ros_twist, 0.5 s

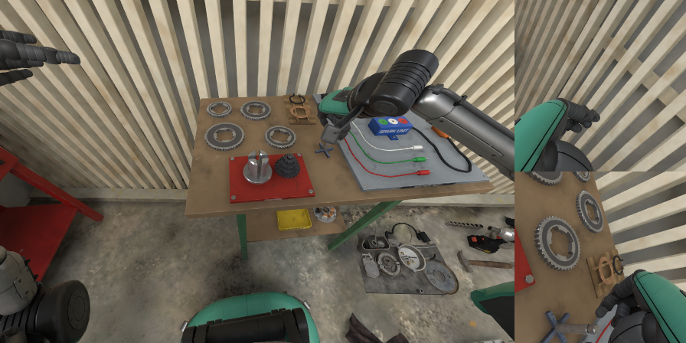R 513 -262 898, 17 -39 -90, 92 39 0, 19, tips 15 23 125, 15 70 126, 6 44 75, -10 40 66, -21 39 60. L 535 260 1079, 75 -57 -34, -60 -80 2, 96, tips 15 12 123, 21 -106 124, 4 -106 125, -13 -107 122, -28 -104 102. Base. Camera 180 -12 1198, 59 -11 -80, -14 -99 3

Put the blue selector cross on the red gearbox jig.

right_twist: {linear: {x: 0.000, y: -0.001, z: -0.029}, angular: {x: 0.00, y: 0.00, z: 0.00}}
right_gripper: {position: 0.019}
right_thumb: {thumb_x: 0.000, thumb_y: 0.000, thumb_z: 0.000}
right_index: {index_x: 0.000, index_y: 0.000, index_z: 0.000}
right_middle: {middle_x: 0.000, middle_y: 0.000, middle_z: 0.000}
right_ring: {ring_x: 0.000, ring_y: 0.000, ring_z: 0.000}
right_little: {little_x: 0.000, little_y: 0.000, little_z: 0.000}
left_twist: {linear: {x: 0.000, y: 0.000, z: 0.000}, angular: {x: 0.00, y: 0.00, z: 0.00}}
left_gripper: {position: 0.096}
left_thumb: {thumb_x: 0.000, thumb_y: 0.000, thumb_z: 0.000}
left_index: {index_x: 0.000, index_y: 0.000, index_z: 0.000}
left_middle: {middle_x: 0.000, middle_y: 0.000, middle_z: 0.000}
left_ring: {ring_x: 0.000, ring_y: 0.000, ring_z: 0.000}
left_little: {little_x: 0.000, little_y: 0.000, little_z: 0.000}
cmd_vel: {linear: {x: 0.000, y: 0.000}, angular: {z: 0.000}}
